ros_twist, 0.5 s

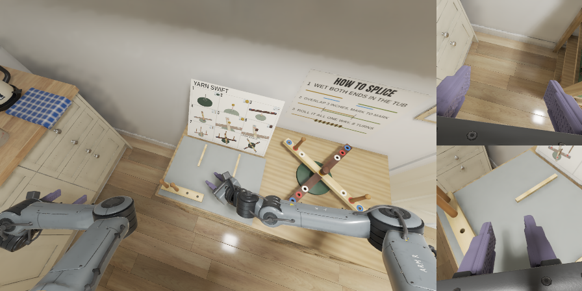R 421 28 128, 55 58 -61, 73 -68 1, 38. L 338 598 127, 67 -1 -74, -16 -98 -13, 94. Camera 221 1 887, 43 1 -90, 3 -100 0

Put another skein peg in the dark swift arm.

right_twist: {linear: {x: -0.071, y: 0.218, z: -0.020}, angular: {x: 0.01, y: 0.00, z: 0.52}}
right_gripper: {position: 0.038}
left_twist: {linear: {x: 0.000, y: 0.000, z: 0.000}, angular: {x: 0.00, y: 0.00, z: 0.00}}
left_gripper: {position: 0.094}
